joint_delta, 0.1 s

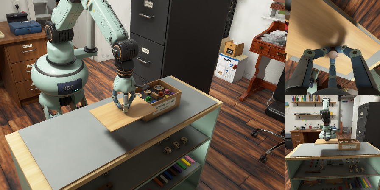R joints -5 35 82 -1 55 90, 562 47 945, 1 0 -100, 9 -100 0, 16, tips 0 -15 146, 14 9 146, -14 8 146. Torso joints 267. Base. Camera 1250 -403 1506, -67 53 -52, 59 81 6

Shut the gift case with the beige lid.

R466458533494512536485t500517491i479488486m520488486 B500500500
